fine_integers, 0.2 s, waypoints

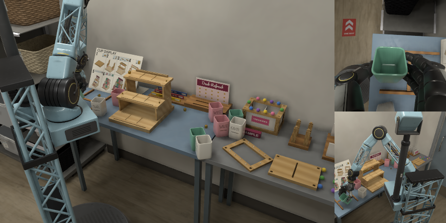R 248 602 113, -17 35 -92, 89 46 1, 66, tips 0 -47 176, 30 42 178, 0 42 178, -30 42 178. Base. Camera -137 -1249 1020, 43 74 -52, 85 -52 -3
24809,60216,11271,-14474,-23852,-2973,6605,0,-4745,17569,3034,4195,17817,0,4190,17810,-3034,4164,17763,0,0,0

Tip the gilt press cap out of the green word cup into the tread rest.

24182,59790,11266,-14080,-23164,-3377,5105,0,-2337,17070,3034,2702,17581,0,2796,17595,-3034,2683,17433,-11,2,11
